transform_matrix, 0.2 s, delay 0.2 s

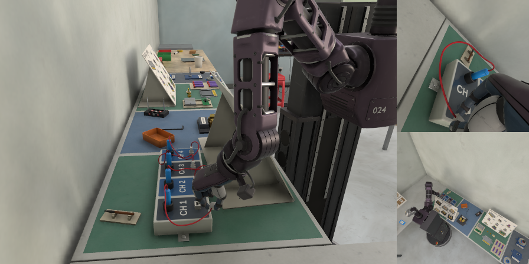R 183 -489 68, -15 19 -97, -53 -85 -8, 1, tips 13 29 104, 13 49 105, 6 37 54, -8 34 49, -18 33 44. Base. Camera 638 -637 460, -88 23 -41, 25 97 0
matrix: 0.835 -0.528 -0.154 0.183 -0.500 -0.846 0.188 -0.489 -0.229 -0.080 -0.970 0.068; gripper: 0.001; thumb: 0.013 0.029 0.104; index: 0.013 0.049 0.105; middle: 0.006 0.037 0.054; ring: -0.008 0.034 0.049; little: -0.018 0.033 0.044
base: 0.000 0.000 0.000

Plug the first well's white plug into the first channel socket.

matrix: 0.982 -0.062 -0.178 0.185 -0.019 -0.971 0.237 -0.498 -0.187 -0.230 -0.955 0.075; gripper: 0.000; thumb: 0.015 0.044 0.098; index: 0.015 0.035 0.100; middle: 0.006 0.038 0.052; ring: -0.008 0.034 0.048; little: -0.018 0.034 0.043
